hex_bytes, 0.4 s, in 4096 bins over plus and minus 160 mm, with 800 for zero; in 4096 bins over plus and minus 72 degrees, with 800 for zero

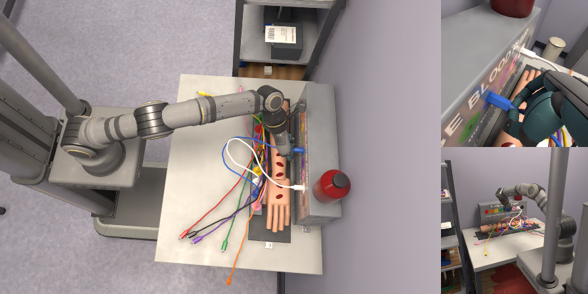R 219 929 339, 48 87 11, -8 17 -98, 0, tips 13 34 89, 15 47 91, 6 38 53. Base. Camera 1901, -1 94 35, 100 1 0

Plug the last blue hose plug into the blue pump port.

7CE8148067FC7FD806FFF7FC7F881280380A80C800800800800800800
